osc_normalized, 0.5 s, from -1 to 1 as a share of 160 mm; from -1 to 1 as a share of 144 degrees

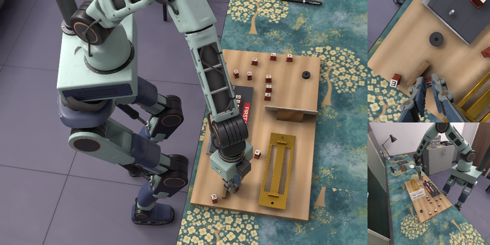R 351 -380 52, 1 0 -100, 76 65 0, 13. Camera 319 -952 1270, -6 54 -84, 99 -5 -11

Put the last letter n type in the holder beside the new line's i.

[-0.006, 0.051, 0.214, 0.003, -0.001, -0.014, 0.86]
